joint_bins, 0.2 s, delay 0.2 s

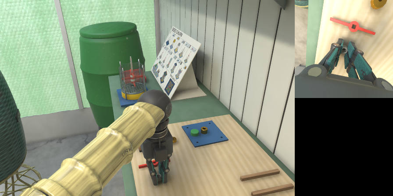R joints 110 75 72 118 -85 -89 -42, 611 -423 29, 0 0 -100, 99 -10 0, 15. Torso joints 527. Base. Camera 445 -900 555, 26 84 -47, 94 -33 -6

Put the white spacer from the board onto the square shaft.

131 127 129 127 130 125 128 0 128 128 128 128
